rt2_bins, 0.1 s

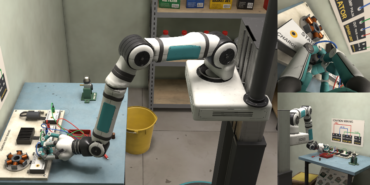R 761 175 59, 96 -16 -23, -14 -98 12, 10, tips 0 -5 137, -16 5 114, 8 14 134, -5 16 135, 21 8 90. Base. Camera 377 1340 1145, -1 -82 -57, -100 0 1

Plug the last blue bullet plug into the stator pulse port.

0 128 128 131 128 128 128 255 128 128 128 128 128 128 128 128 128 128 128 128 128 128 128 128 128 128
